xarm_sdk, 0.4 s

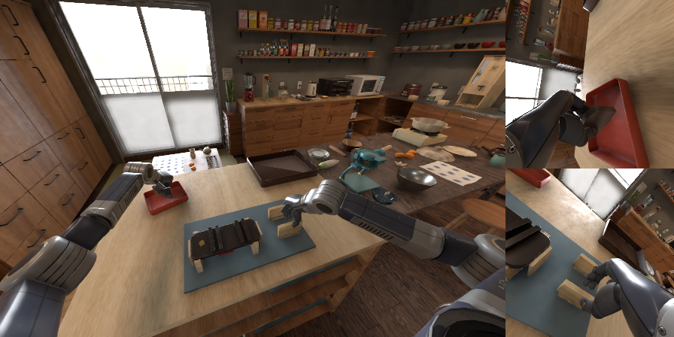R 503 -229 87, -1 0 -100, 99 15 -1, 22, tips 15 28 124, 24 64 126, 7 65 125, -10 40 66, -22 39 60. L 783 290 75, 24 42 -87, -84 54 3, 7, tips 15 -35 124, 21 -57 126, 5 -57 126, -13 -57 122, -27 -53 110. Base. Head -10 33. Camera 122 -16 586, 82 -15 -55, -18 -98 0
right.set_servo_cartesian([503.4, -229.1, 87.4, -179.6, 0.1, 98.5])
right.set_gripper_position(193)
right.move_thumb(14.6, 27.9, 124.2)
right.move_index(23.7, 64.2, 125.7)
right.move_middle(6.6, 65.2, 125.1)
right.move_ring(-10.2, 40.5, 65.9)
right.move_little(-21.6, 39.1, 59.6)
left.set_servo_cartesian([783.1, 289.5, 74.8, 178.0, 28.9, -123.5])
left.set_gripper_position(60)
left.move_thumb(15.0, -35.3, 124.1)
left.move_index(21.0, -57.0, 125.6)
left.move_middle(4.5, -57.0, 125.6)
left.move_ring(-12.6, -56.6, 121.7)
left.move_little(-27.3, -53.0, 109.6)
base.move(0.0, 0.0, 0.0)
head.move(-10.2, 33.2)

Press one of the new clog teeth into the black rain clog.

right.set_servo_cartesian([503.8, -228.7, 52.5, -180.0, 0.2, 98.5])
right.set_gripper_position(81)
right.move_thumb(14.7, 33.7, 124.3)
right.move_index(23.7, 58.2, 125.7)
right.move_middle(6.6, 57.8, 125.3)
right.move_ring(-10.3, 40.8, 65.9)
right.move_little(-21.2, 38.7, 59.4)
left.set_servo_cartesian([780.4, 288.4, 40.2, 179.1, 29.4, -123.0])
left.set_gripper_position(0)
left.move_thumb(14.1, -54.6, 116.9)
left.move_index(20.1, -44.0, 120.7)
left.move_middle(4.2, -51.0, 122.6)
left.move_ring(-12.3, -54.4, 120.8)
left.move_little(-27.0, -53.8, 109.5)
